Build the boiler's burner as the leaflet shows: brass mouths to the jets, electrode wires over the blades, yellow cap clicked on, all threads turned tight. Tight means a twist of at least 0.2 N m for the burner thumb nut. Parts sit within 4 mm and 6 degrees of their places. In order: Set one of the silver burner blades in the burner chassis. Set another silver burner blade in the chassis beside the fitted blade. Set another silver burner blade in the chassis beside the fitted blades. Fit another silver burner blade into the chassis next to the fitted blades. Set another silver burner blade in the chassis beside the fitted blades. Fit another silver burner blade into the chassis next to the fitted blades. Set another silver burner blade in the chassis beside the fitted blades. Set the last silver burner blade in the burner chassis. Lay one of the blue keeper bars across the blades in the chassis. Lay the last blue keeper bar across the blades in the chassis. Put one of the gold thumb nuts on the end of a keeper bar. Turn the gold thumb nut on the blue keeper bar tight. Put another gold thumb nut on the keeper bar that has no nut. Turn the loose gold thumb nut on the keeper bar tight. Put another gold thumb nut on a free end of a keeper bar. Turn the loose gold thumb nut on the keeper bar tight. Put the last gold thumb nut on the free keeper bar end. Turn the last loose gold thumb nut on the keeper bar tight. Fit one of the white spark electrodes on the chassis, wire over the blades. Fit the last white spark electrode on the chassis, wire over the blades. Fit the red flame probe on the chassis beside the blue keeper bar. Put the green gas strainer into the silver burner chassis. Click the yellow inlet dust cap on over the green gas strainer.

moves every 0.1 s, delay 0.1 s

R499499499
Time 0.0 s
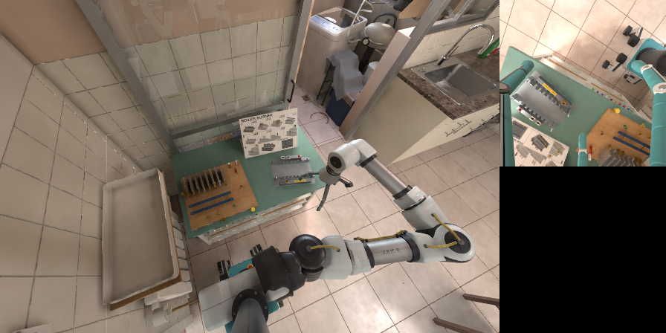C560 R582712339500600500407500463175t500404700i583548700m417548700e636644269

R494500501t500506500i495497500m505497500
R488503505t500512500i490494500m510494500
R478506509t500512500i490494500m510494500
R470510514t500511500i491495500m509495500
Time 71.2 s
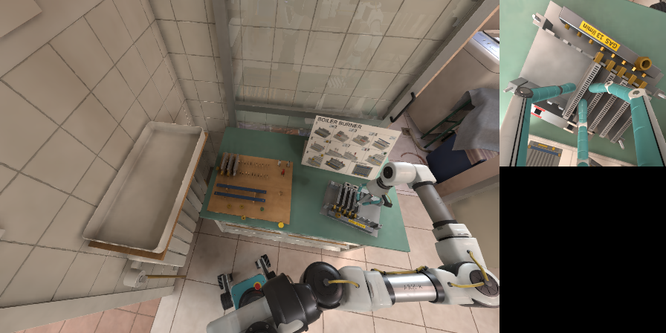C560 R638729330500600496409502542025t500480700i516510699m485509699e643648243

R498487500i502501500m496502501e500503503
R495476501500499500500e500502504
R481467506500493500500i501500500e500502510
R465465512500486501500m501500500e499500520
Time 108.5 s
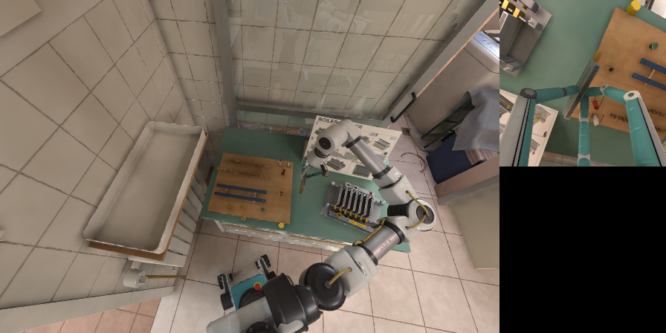C560 R570703353493600501405493532006t500487699i506506697m496506698e631654291

R574498471499503497500i494495498
R575498471499503498500e521496439
R575498471499504498500e517499441
R575498471499504498500
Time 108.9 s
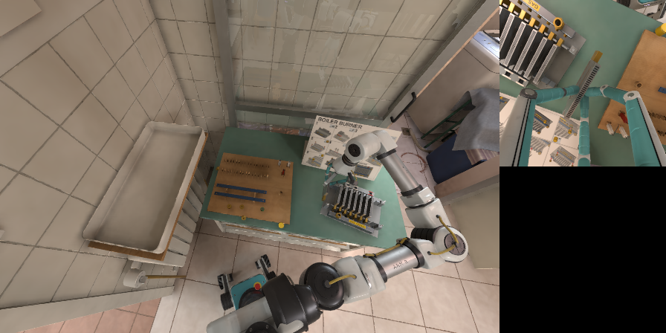C560 R596703343496600501407496535006t500487699i506506698m496506698e640651269

R574499471t500509498i496495498m505494498
R574499471500503498500m504494498
R574499470500503498500t500508497i497496498e503489453
R575498470500503498500t500507497i498497499m502495498e501487458
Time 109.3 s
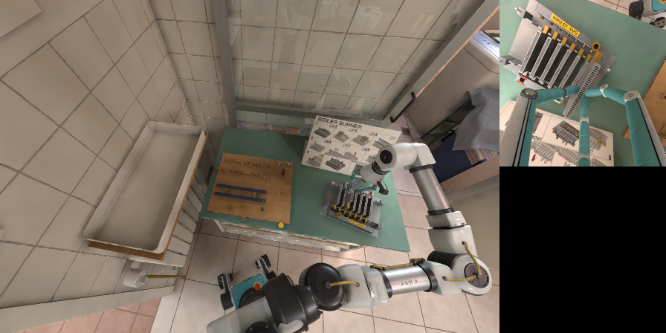C560 R621703334497600501408497539006t500487700i506506698m496506698e643651251

R575499471500502498500t500505498i500498500m500496499e499488465
R570507473500502498500e499495472
R561522476t500507498i498496499m503495499e499501478
R544533482500501498500t500508497i496496498m504494498e500506486
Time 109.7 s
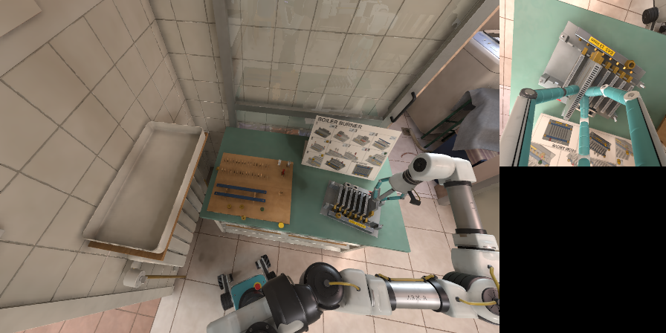C560 R647705325498600500409498542007t500487699i506506698m495506698e643647237

R524537489
R508529495i497496498m503495498
R501516498
hold
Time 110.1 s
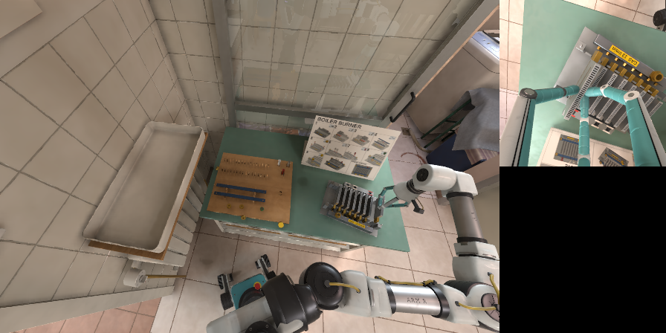C560 R656717322500600500409500542007t500487699i506506698m496506698e643649232

Rt500509497i495495498m505493497
Rt500510497i494495498m506493497
hold
Ri494495497
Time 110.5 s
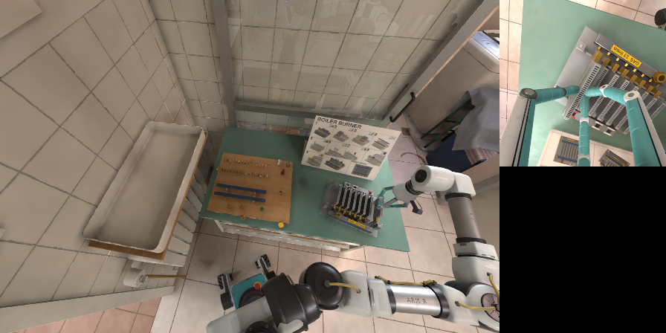C560 R656718322500600500409500542006t500488699i506506698m496506698e643649232

Ri495495497
R498498500t500509497i496495498m505494497
Rt500508497i496496498
hold
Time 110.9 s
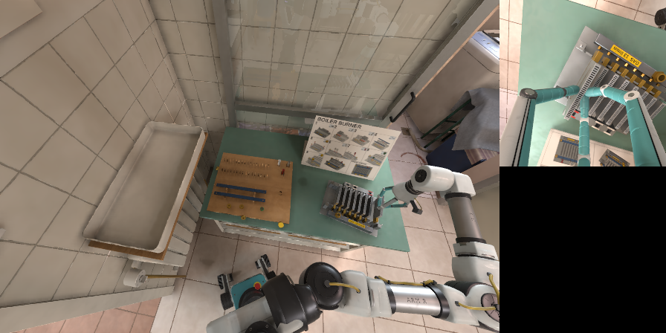C560 R656718322500600500409500542006t500487699i506506697m496506697e643649232

Rt500509497i495495498
R499498499t500510497i494494497m506493497
Rt500511497i493494497m507492497
hold
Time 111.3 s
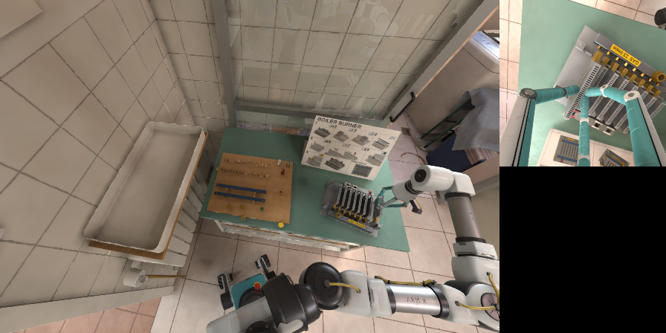C560 R655718322500600500409500542006t500488699i506506697m496506697e643649232

R500502499500501502500
R501507499499502503500t500509497i495495498m505493497
R501511499499502504500t500508497i497496499m504495498
R500512499t500507497i498497499m502495498
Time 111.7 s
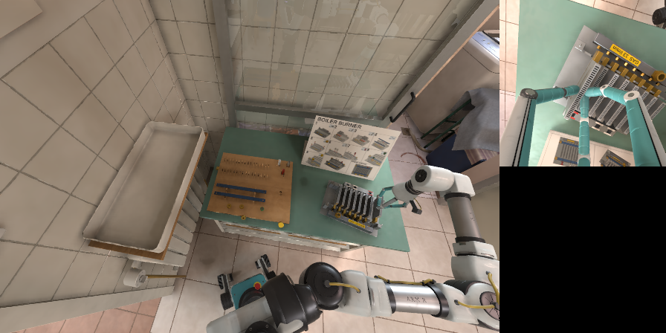C560 R656719322498600500410498543006t500488699i506506697m496506698e643649233

R500512498t500506498i499497499m501496499
R499511498
R499511498t500508498i496496498m505494498
R499511499t500510497i494495498m506493497
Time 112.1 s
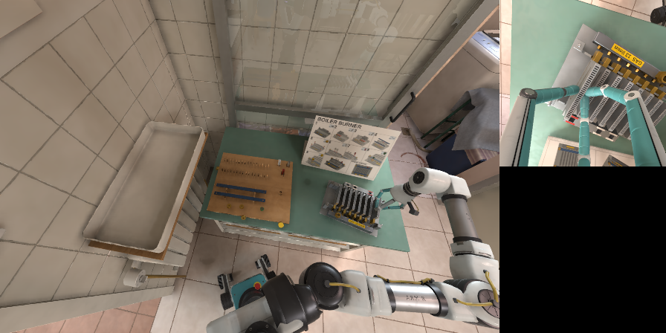C560 R656724322496600499410497544007t500487699i506506698m496506698e643650233

R499511499e500506503
R499511499t500509497i495495498e501507506
R499507499t500508497i497496498m504494498
Rt500507498i498497499m503495499
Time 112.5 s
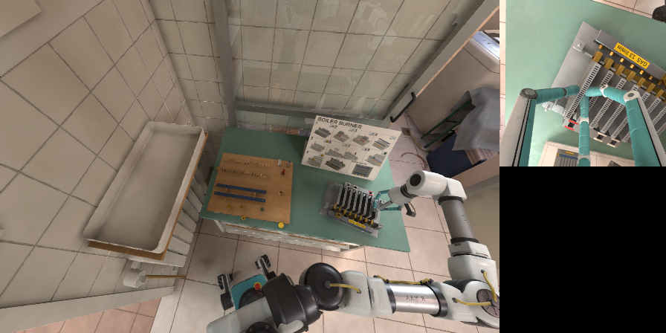C560 R656728322496600499410497544006t500488699i506506698m496506698e643651233

Rm502495499
Rt500506498i498497499
Ri499497499
R499499499t500504499i500498500m501497499
Rt500502500i500499500m500499500
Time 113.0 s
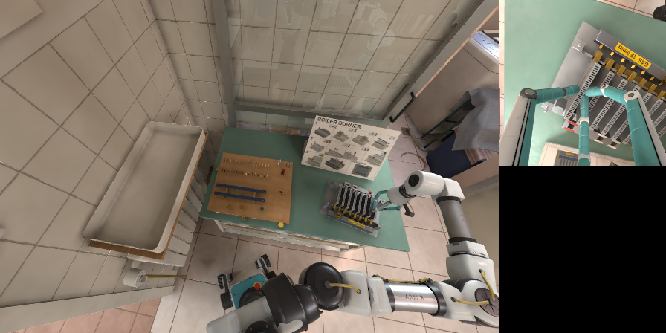C560 R656729322496600499410497544007t500487699i507507698m496506698e643652233

Rt500499500i501500500m499500500
Rt500499500i501501500m499501500
Rt500498500i502501500m498501500
Rt500498500i502501500m497501500
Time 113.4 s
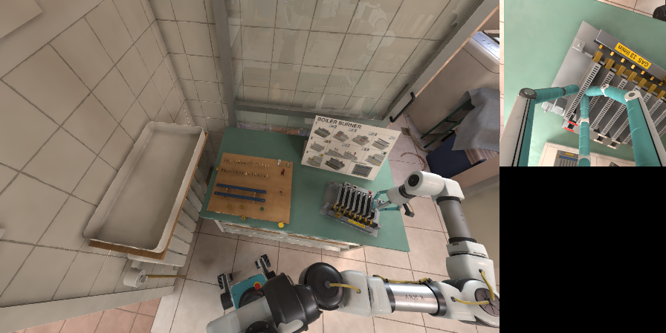C560 R656729322496600499410497544010t500485700i508507698m495507698e643652233

Rt500495499i505503500m492503500
Rt500495500i507503501m491503501
Ri507502501m492502501
Ri506501501m494501501
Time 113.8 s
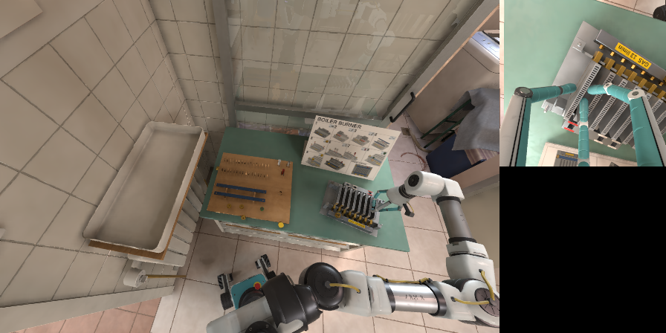C560 R656729322496600499410497544022t500480699i513509698m487510698e643652233

R499497499i505501501m495501501
R499489499
R499481499i503502501
R499482499i500501500m500501500
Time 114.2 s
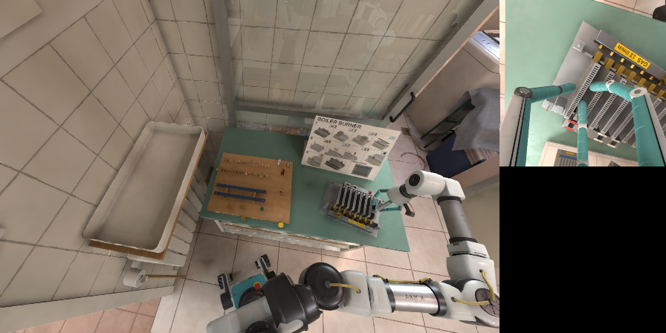C560 R655728322496600499410497544029t500480700i519510699m482510699e643651233

Ri499500500m501500500
R500496499
R500498499
hold
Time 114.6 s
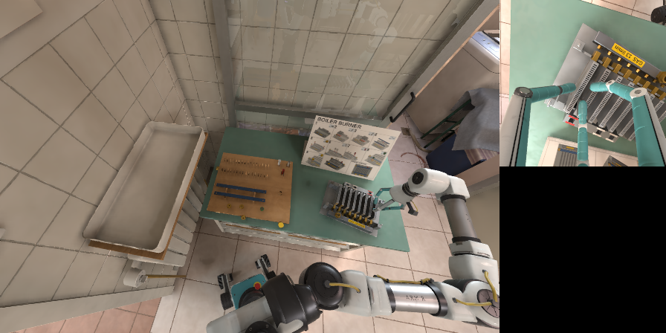C560 R656724322496600499410497544029t500480700i518510699m482510699e643650233

R498497499t500497500i502501500m498501500
R494489500500499500500t500494500i504503500m495503500
R487480501500498500500t500495500
R470476505500494500500e500500506
R451478508500490500500i501500500m499500500e500500509
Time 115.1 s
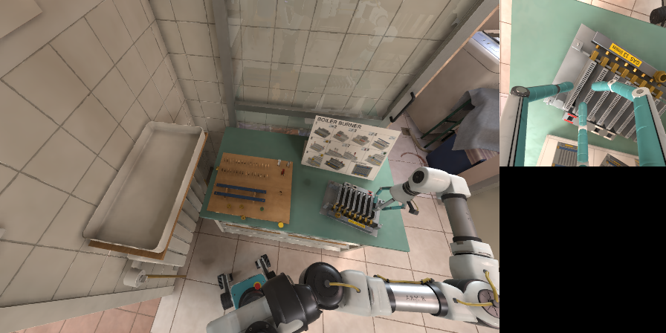C560 R654722322496600499410497543038t500474700i521513700m478513699e643650233

R435486512501485500500e501503514
R428492513501482500500e501502519
R425496513501480500500e501502525
R426498512501479501500e500503530
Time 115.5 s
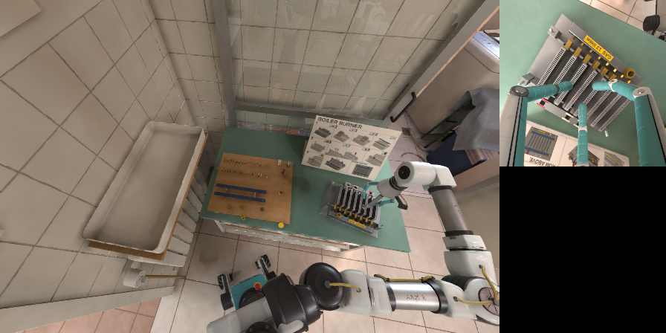C560 R635716325497600499404497529039t500474700i522513700m477513700e643649236

R425499513501477501500e500504533
R426499512501476501500e499505537
R427499512501475500500e497505543
R428499512501474500500
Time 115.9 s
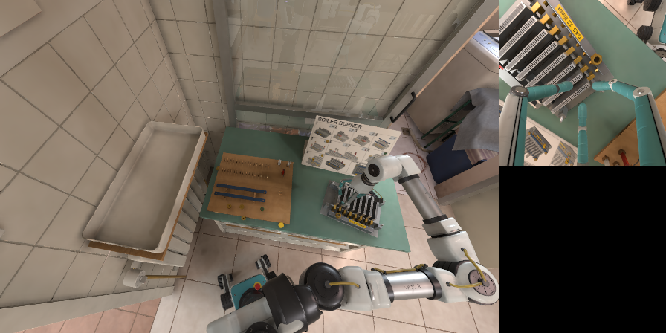C560 R610716330497600500400497503039t500474700i522513700m477513700e644650247

R428498512501474500500
R428498512501473500500
R428499511500473500500
R428499512500473500500
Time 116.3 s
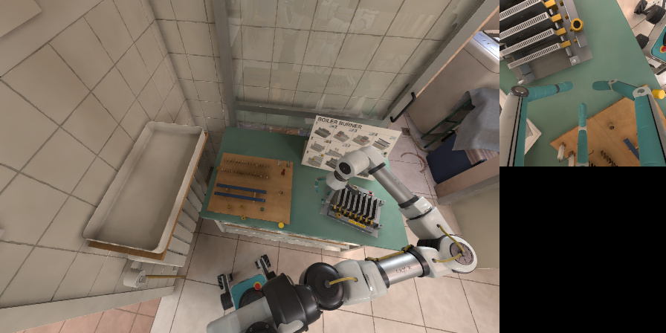C560 R585716335498600500404498472039t500474700i522513700m477513700e641652265

R428499512501473500500
R428498512501473500500
R428498511501473500500
R428499511501473500500e461505559
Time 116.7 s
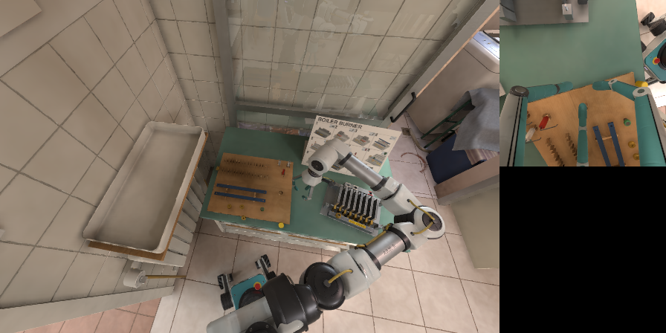C560 R561716339499600500418499442039t500474700i522513700m477513700e633654287

R428499512501474500500
R428498513501475500500
R427498512500476500500
R427499512500476500500
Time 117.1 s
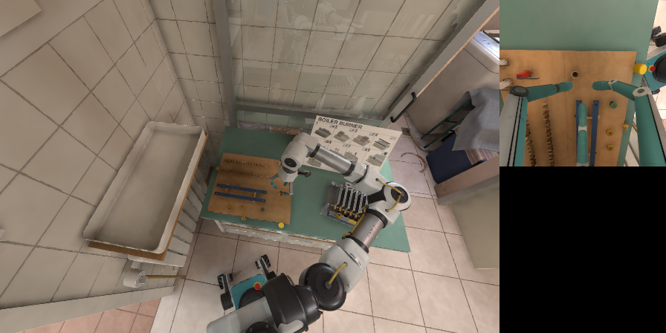C560 R537716344499600500440499420039t500474700i522513700m477513700e617656308

R426499512501477500500
R425499512501479500500e438501539
R425502512501481500500e436500534
R428509512501483500500
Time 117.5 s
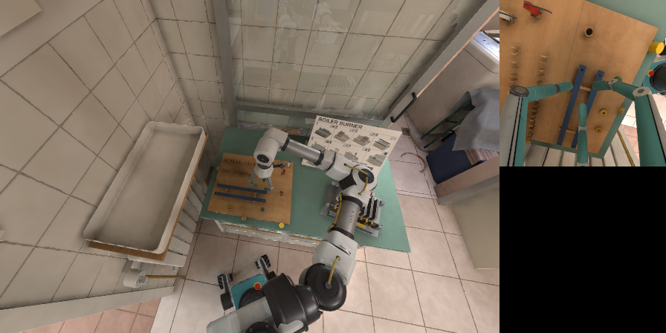C560 R512716348500600499465499406039t500474700i522513700m477513700e596657325

R441525510501487500500
R457540506501491501500
R477545502501495501500
R490539500
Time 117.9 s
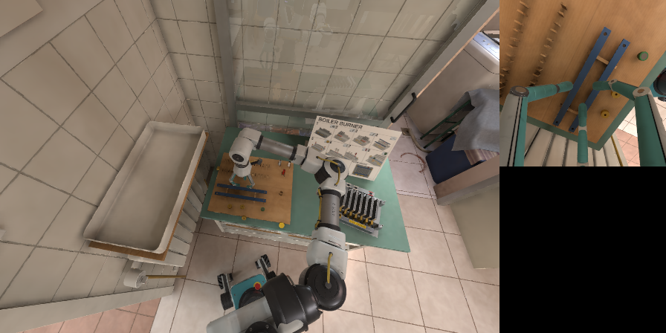C560 R491723352501600499481499402039t500474700i522513700m477513700e577660333

R498524499
hold
R500502499500500500500
hold
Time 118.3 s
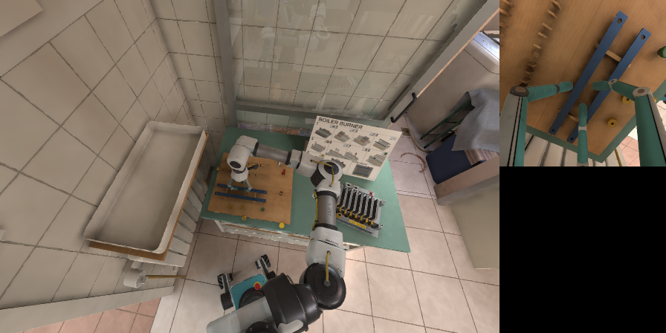C560 R488734353500600500483500401039t500474700i522513700m477513700e575665333

hold
R500504499
R500509499
R500513499
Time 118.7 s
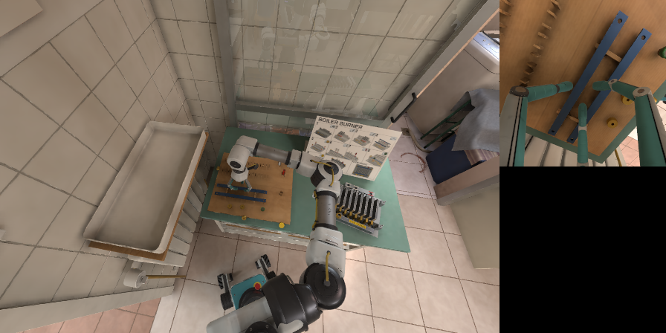C560 R488734353500600500484500401039t500474700i522513700m477513700e575665333

R500514499
R500514499
R500514499
R500509499
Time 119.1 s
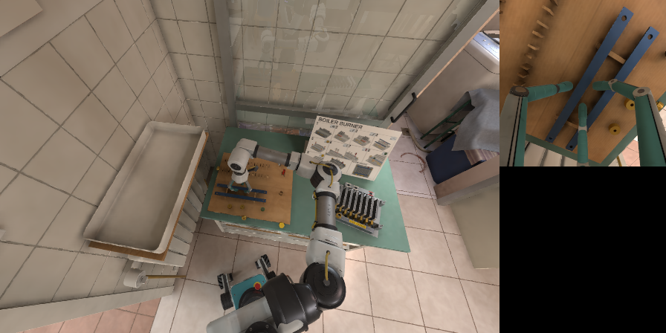C560 R488739353500600500483500401039t500474700i522513700m477513700e575667333

R499504499
hold
hold
hold
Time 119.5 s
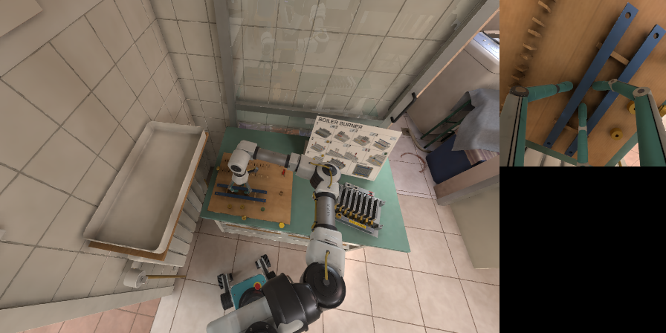C560 R488742353500600500483500401039t500474700i522513700m477513700e575668333

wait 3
R500499498
hold
hold
R500499499
hold
hold
Rt500506500i495497500m505497500
Rt500512500i490494500m510495500
Rt500507500i494497500m506497500
Rt500505498i494496498m506496498
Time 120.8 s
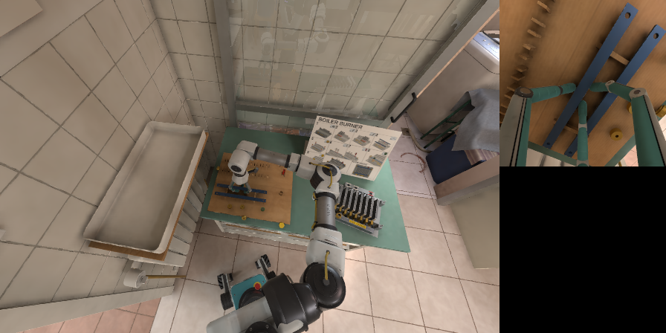C560 R489742353500600500483500401025t500481700i516509700m484510700e575668333

Rt500510496i488492495m511492495
Rt500516494i482488492m518488492
R499497499t500516494i485488493m515489493
R499495499t500519493i490488495m510488495
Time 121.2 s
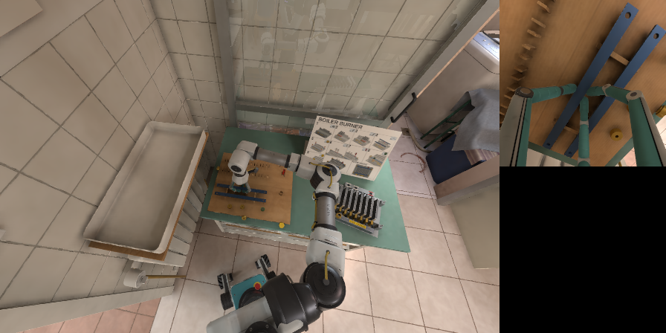C560 R489742353500600500483500401013t500482699i506508697m493508696e575668333

R499492499t500517494i489489494m511489495
R500490499t500517495i489489495
R500487499
R500483499
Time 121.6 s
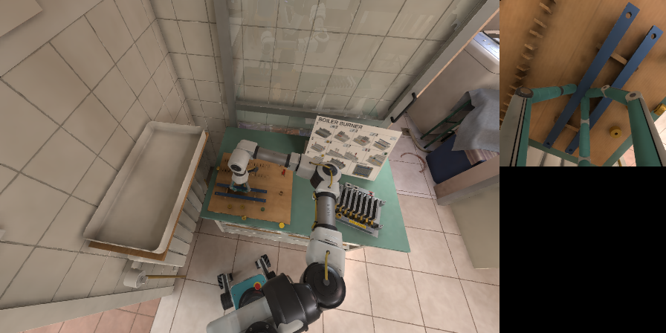C560 R489740353500600500483500401012t500482699i505508696m495508696e575668333

R499477498
R499471498
R503461498500499500500
R510450499500496500500
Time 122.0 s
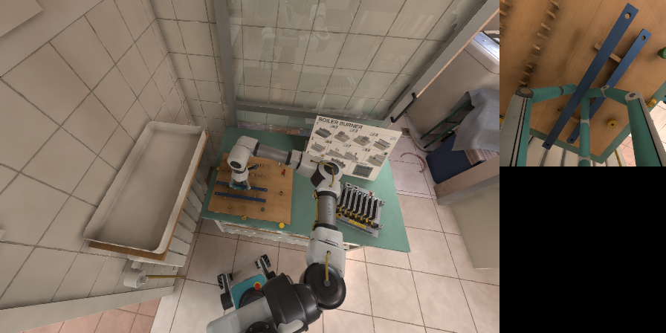C560 R489733353500600500483500401011t500482699i505508696m495508696e575665333

R526448498500491500500
R545459497500484500500e540481487
R560476496500478500500e554488479
R567489497500473500500e559494473
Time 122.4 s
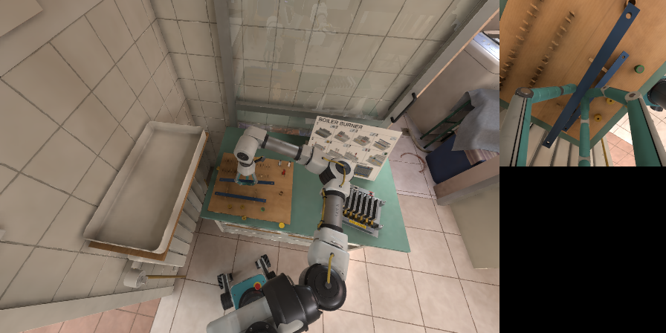C560 R499717352500600500496500400011t500482699i505508696m495508696e582658332

R568495497500470499500
R566498496500468499500
R565498496500467499500
R563498496500465500500
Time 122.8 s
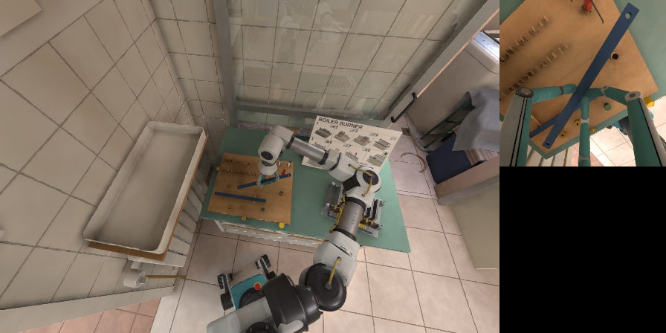C560 R522716351500600500531500405011t500482699i505508696m495508696e602657321

R562498496500464500500
R561498497500463499500
R560498497500463499500
R560498497500463499500
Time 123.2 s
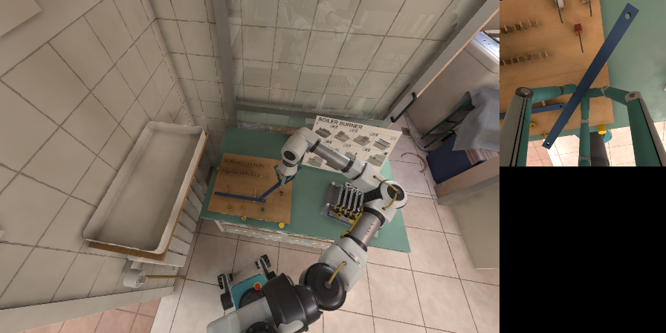C560 R543716351500600500568501426011t500482699i505508696m495508696e618656308

R560498496500463499500
R559498496500463499500
R559498497500464500500
R558498497500463500500
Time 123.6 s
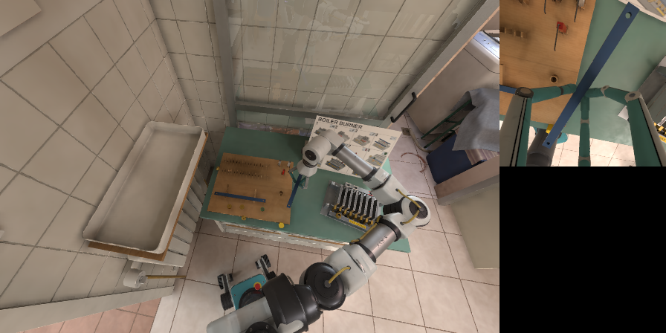C560 R564716350500600500593500462011t500482699i505508696m495508696e629655293

R559498497500463500500
R559498496500462499500
R560498497500462499500
R560498497500462499500e514499466
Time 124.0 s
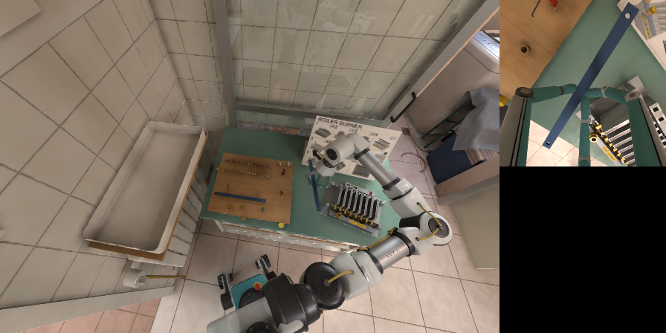C560 R584716350500600500600500505011t500482699i505508696m495508696e636653279

R561498497500463500500
R562498496500464500500
R563498496500465500500
R564498496500466499500
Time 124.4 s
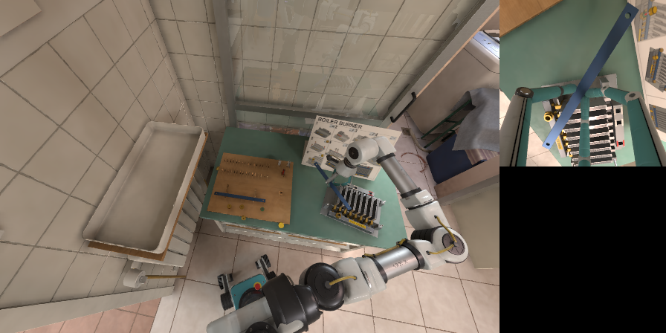C560 R609716349500600500586500551011t500482699i505508696m495508696e641652266

R565498497500467499500
R567499497500469499500
R566505496500471500500e502500489
R562515496500474500500e502503491
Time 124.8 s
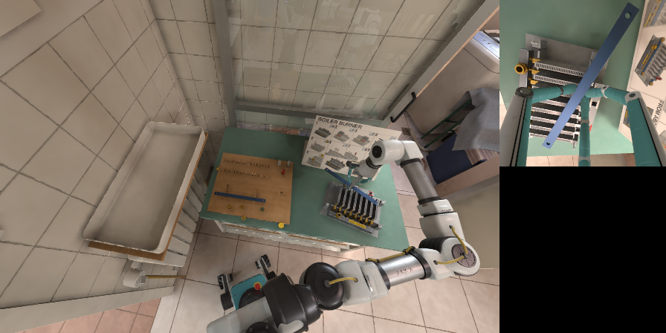C560 R629716348500600500564500577011t500482699i505508696m495508696e642651260

R548526496500480499500
R529530498501487499500
R512526498
R503515499
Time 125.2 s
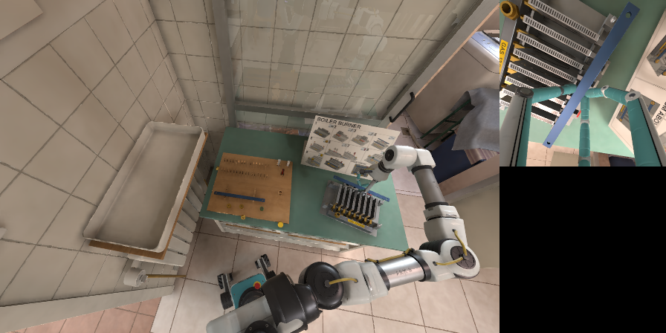C560 R644727349500600500546500589011t500482699i505508696m495508696e642653259

hold
hold
hold
hold
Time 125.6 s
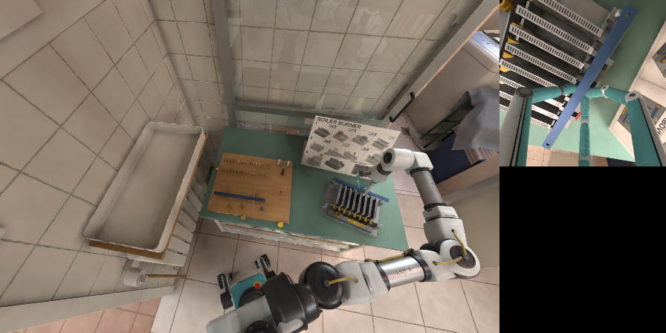C560 R644729349500600500545500589011t500482699i505508696m495508696e642653258

hold
hold
R498497499
hold
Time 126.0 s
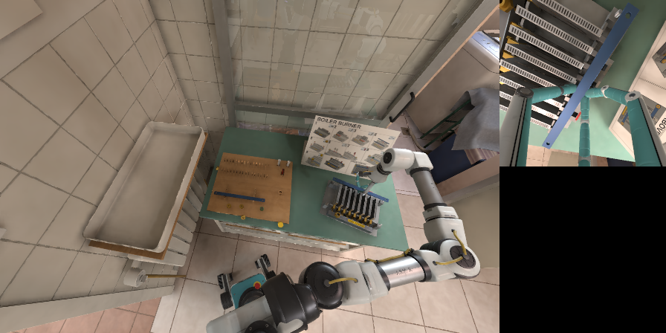C560 R644729349500600500545500589011t500482699i505508696m495508696e642653258

hold
hold
R497499497497498502500
R496500496494496503500
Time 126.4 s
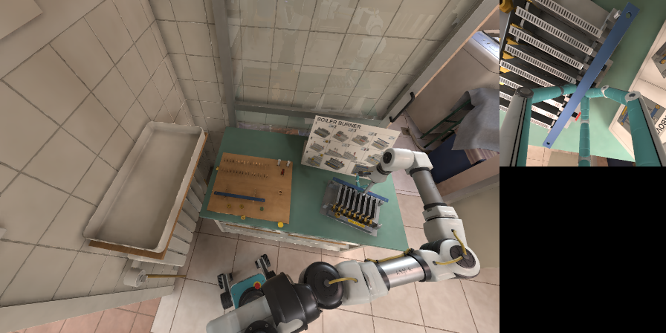C560 R644729349500600500545500589011t500482699i505508696m495508696e642653258

R496500496
hold
R499499498
R499500498
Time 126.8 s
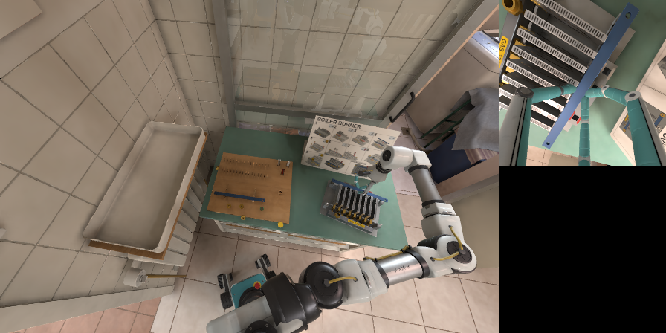C560 R643730347498600495542506591011t500482699i505508696m495508696e641653261

R499503499
R499505499
hold
hold
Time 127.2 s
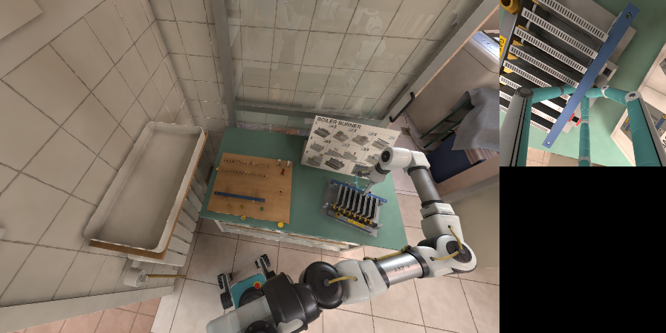C560 R643732348498600495542506591011t500482699i505508696m495508696e641653261

hold
hold
R499501498
R499504498
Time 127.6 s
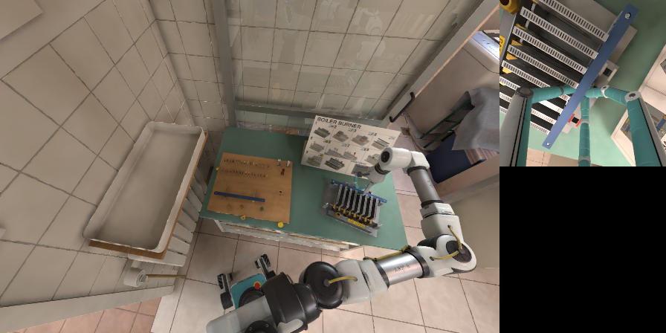C560 R643732348498600495542506591011t500482699i505508696m495508696e641653261

R499506498
R499506499
hold
hold
